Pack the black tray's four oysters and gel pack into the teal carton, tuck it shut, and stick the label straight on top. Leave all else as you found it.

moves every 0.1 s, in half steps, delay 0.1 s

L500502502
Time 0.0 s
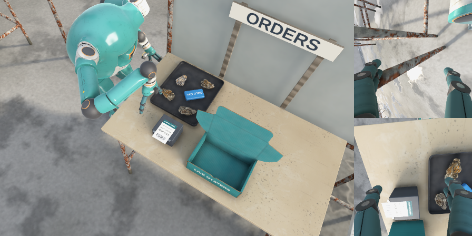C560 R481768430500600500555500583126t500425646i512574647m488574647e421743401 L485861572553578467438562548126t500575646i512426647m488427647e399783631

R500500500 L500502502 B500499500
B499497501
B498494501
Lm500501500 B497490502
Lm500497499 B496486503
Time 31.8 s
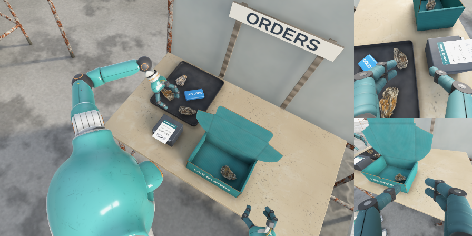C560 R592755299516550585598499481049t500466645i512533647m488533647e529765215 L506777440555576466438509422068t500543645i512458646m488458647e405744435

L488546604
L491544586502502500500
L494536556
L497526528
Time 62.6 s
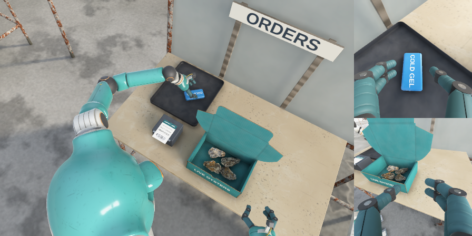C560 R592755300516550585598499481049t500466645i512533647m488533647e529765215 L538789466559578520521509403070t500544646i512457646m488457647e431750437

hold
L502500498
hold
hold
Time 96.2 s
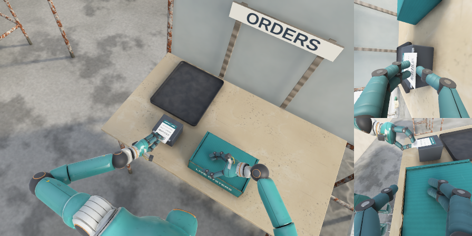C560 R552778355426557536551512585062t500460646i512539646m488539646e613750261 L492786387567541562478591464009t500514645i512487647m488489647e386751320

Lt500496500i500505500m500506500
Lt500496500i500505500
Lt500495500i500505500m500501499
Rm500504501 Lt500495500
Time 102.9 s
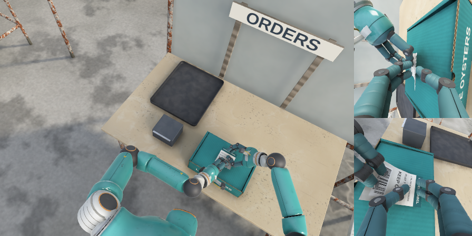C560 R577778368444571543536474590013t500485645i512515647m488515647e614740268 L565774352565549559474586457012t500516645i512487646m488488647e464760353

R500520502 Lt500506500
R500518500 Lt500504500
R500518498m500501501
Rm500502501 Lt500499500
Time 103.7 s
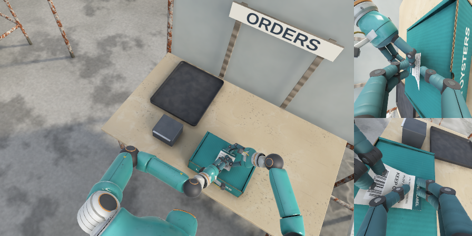C560 R577779368444570544537473589012t500485645i512515647m488514645e614741268 L565774352565549559474586457019t500521645i512485646m488485647e464760353

Rt500497501 L502498502t500498500
Rm500503502 Lt500498500
Rt500497502m500503503 L502498502
Rt500496502
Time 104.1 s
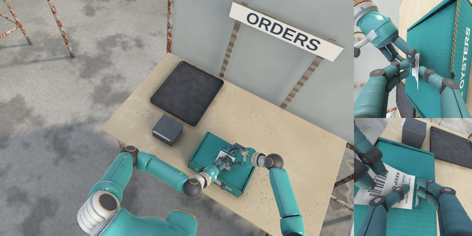C560 R577779368444570544537473589012t500485645i512515647m488514646e614741268 L565774352565549559474586457018t500519645i512485646m488485647e464760353

hold
Rm500504503
hold
Rt500496501m500505503
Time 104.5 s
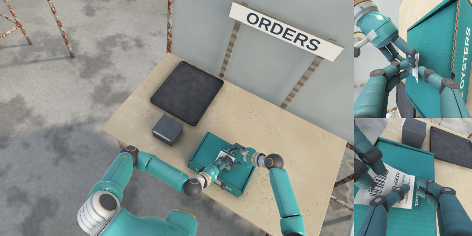C560 R577779368444570544537473589012t500485646i512515647m488513646e614741268 L566773352565549559474586457017t500519645i512485646m488485647e464760354

Lt500500501
Rm500506503 L500500500
Rt500495501 L500500498
L498500496
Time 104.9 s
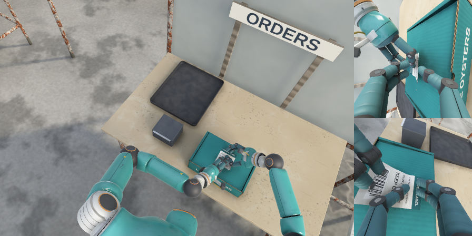C560 R577779368444570545537473589013t500484646i512515647m488514647e614741268 L565773352565549559474587457017t500519646i512485646m488485647e464760354

Rm500506502 L498500496
L498500496t500499499
Rm500507503 L496498494
Rm500507503 L496498494t500498498
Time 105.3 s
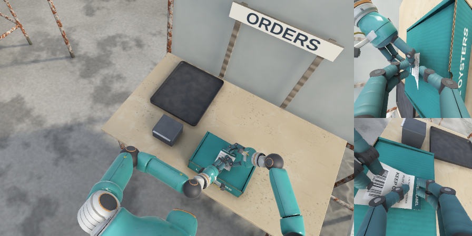C560 R577779368444570544537473589013t500484645i512515647m488514646e614741268 L565774351565549559474587457019t500520647i512485646m488485647e464760353

L496498494
Rm500508503 L496498494
Lt500496498
L498498494
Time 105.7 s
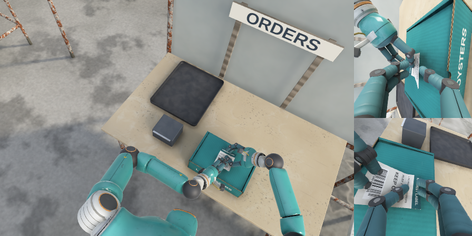C560 R576779368444570544537473589016t500483645i512515647m488517647e614741268 L565774350565548559474587457019t500520646i512485646m488485647e464760353

L500498496t500496498
Rm500504502
hold
Rm500503501 Lt500499500
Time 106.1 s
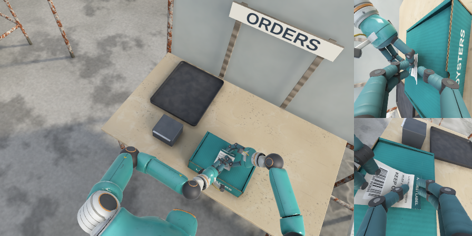C560 R576779368444570544537473589016t500483645i512515647m488517648e614741268 L564773350565548559474587457015t500517644i512485646m488485647e464761353

Rt500497502 Lt500500501
R502520498m500502501 L500502502
R502522498 L500502500
Rm500501501 L498502498
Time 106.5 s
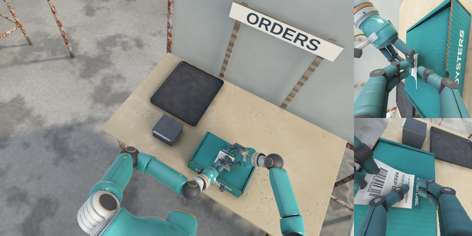C560 R576779368444570544537473589015t500484646i512515647m488518648e613741268 L564773349565548559474587457015t500517645i512485646m488485647e464761353

Rm500500501
Rm500499500 L500502500
L500500500
Rt500496501m500498500 L500500500
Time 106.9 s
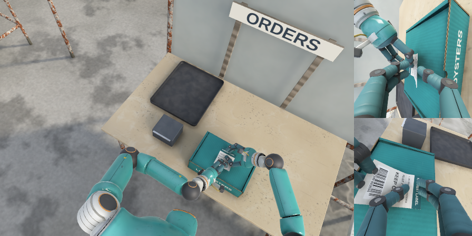C560 R576779368444570544537473589015t500484646i512515647m488518648e613741268 L564773349565549559474587457015t500517645i512485646m488485647e464761353

hold
Rm500497499
Rm500497499
Rm500496499
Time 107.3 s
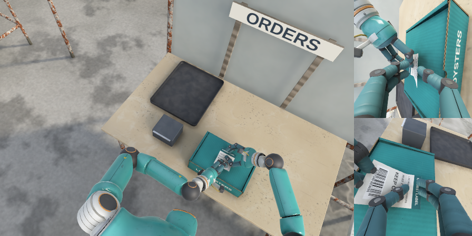C560 R576779368444570544537473589015t500484645i512515647m488517647e613741268 L564773349565549559474587457015t500517645i512485646m488485647e464761353

hold
Rm500495499 L500502502
L500504502
Rm500494499
hold
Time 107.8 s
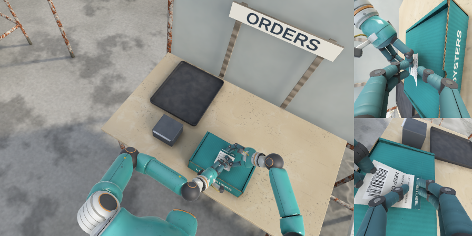C560 R576779368444570544537473589015t500484645i512515647m488517647e613741268 L564773349565548559474587457015t500517645i512485646m488485647e464761352

hold
Rt500497502m500493498 L498502496
L490502492
R502520498m500493498 L478500491496500500500
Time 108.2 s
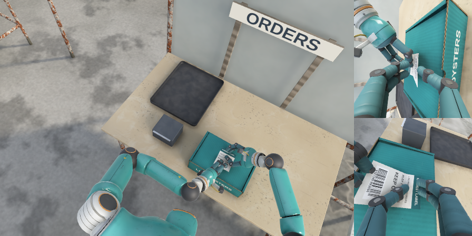C560 R576779368444570544537473589015t500483646i512515647m488517647e613741268 L563774348565549559474587457015t500517645i512485646m488485647e464761352

Rm500493498 L466500499490498500500
R502518498t500497501 L453500516480496501500e452492512
L447502536472494503500e435480520
L454506558466494503500e429472521
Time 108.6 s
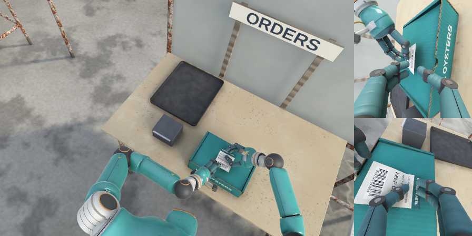C560 R576779368444570544537474589014t500484646i512515647m488515647e613741268 L555774349564555554475581448015t500517645i512485646m488485647e457762353

Rt500498501 L467512575462494503500
L485516577466494501500
L499518570472494501500
L504522550482496501500
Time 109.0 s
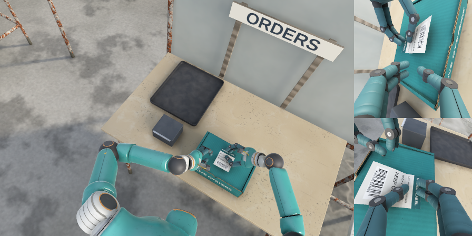C560 R576779368444570544537473589014t500483646i512515647m488514646e613741268 L548776364561567542477565428015t500517645i512485646m488485647e443756357

L505522532490498502500
Rm500496499 L503520514
L504512506
Lt500502501
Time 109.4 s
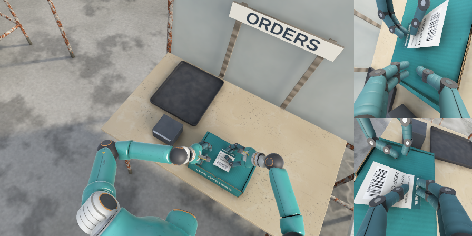C560 R576779368444570544537473589014t500484646i512515647m488514646e613741268 L549780369560571538478560423013t500515644i512485646m488485647e442755357

hold
Lt500504502
Rm500497499 Lt500505502
R504518496
R523518481 Lt500506503
R541516468 L502508502t500507503
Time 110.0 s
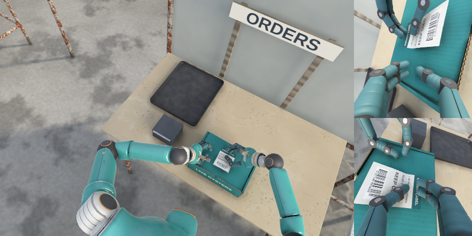C560 R577779367444570544536473589013t500485646i512515647m488515646e614741267 L549780369560570537478560423013t500514644i512485646m488485647e442755357

R537516471t500497501 L502510502t500507503
R514516489 L502512502t500508503
R486516509
R461516523t500496501 L502514502t500509503
